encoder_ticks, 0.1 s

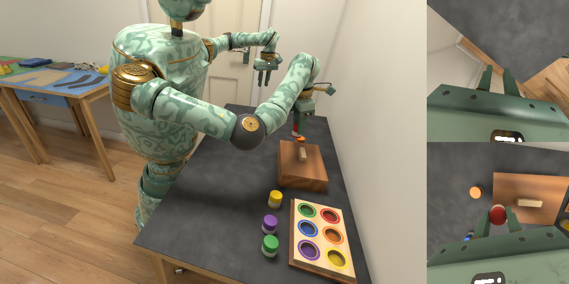R joints 86 3 -61 83 111 -137 99, 551 26 927, 16 6 -99, 36 -93 0, 33. L joints 96 88 -72 127 139 -123 23, 375 396 949, -1 0 -100, -86 -51 1, 24. Torso joints 229. Base. Camera 464 -676 1298, -26 79 -56, 95 32 1
3022,2079,1350,2988,3311,493,3169,33,3141,3053,1225,3495,3631,649,2305,24,229,0,0,2048

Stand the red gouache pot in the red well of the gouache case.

3022,2131,1360,2998,3321,491,3159,28,3142,3053,1225,3496,3633,647,2307,24,229,0,0,2048
